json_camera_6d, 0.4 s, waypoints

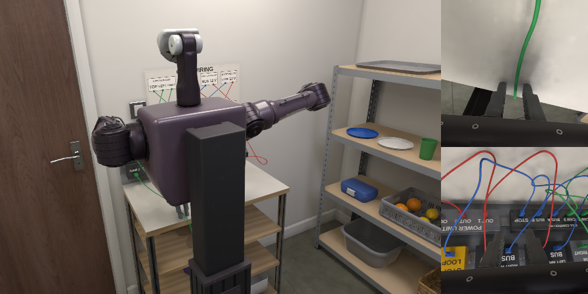R 12 13 1577, -49 39 78, -76 24 -60, 31. L -163 299 1383, 18 97 16, 76 -24 60, 24. Base. Camera 792, -2 -93 -36
{"right": {"position": [0.012, 0.013, 1.577], "rotation": [0.427, 0.886, -0.180, -0.760, 0.244, -0.602], "gripper": 0.031}, "left": {"position": [-0.163, 0.299, 1.383], "rotation": [-0.621, -0.014, 0.783, 0.762, -0.245, 0.600], "gripper": 0.024}, "base": [0.000, 0.000, 0.000]}

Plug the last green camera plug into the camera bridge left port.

{"right": {"position": [0.012, 0.013, 1.577], "rotation": [0.427, 0.886, -0.180, -0.760, 0.244, -0.602], "gripper": 0.031}, "left": {"position": [-0.163, 0.300, 1.383], "rotation": [-0.621, -0.015, 0.783, 0.762, -0.246, 0.600], "gripper": 0.000}, "base": [0.000, 0.000, 0.000]}
